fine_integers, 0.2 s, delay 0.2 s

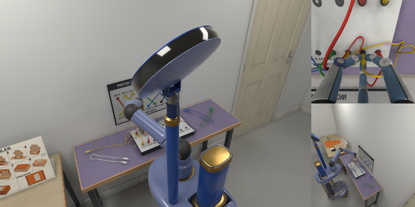R 581 -45 89, 0 0 -100, 63 77 0, 8, tips 0 -12 147, 10 7 147, -11 6 147. Base. Camera -504 500 1157, 69 -44 -57, -57 -82 -6
58134,-4534,8927,10567,29572,-53,833,0,-1198,14717,1034,655,14727,-1061,616,14681,0,0,0

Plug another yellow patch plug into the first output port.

57999,-4504,8347,10564,29577,-50,0,0,-453,14374,211,127,14296,-327,186,14271,1,10,0
